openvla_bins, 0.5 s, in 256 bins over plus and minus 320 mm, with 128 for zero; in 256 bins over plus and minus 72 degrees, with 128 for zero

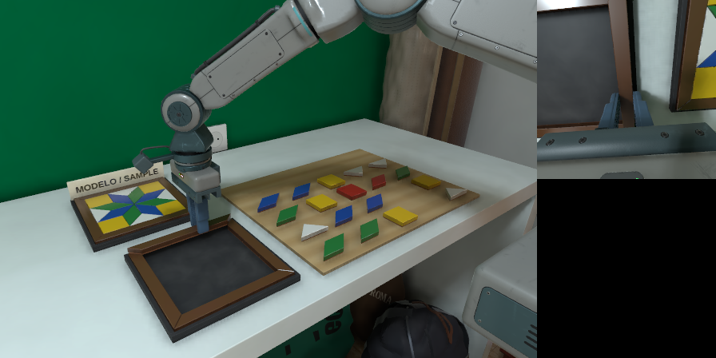R -132 84 724, 1 90 43, -58 -34 74, 19. Base. Camera 418, 0 -91 -42

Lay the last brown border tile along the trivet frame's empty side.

128 131 129 128 128 128 38 128 128 128
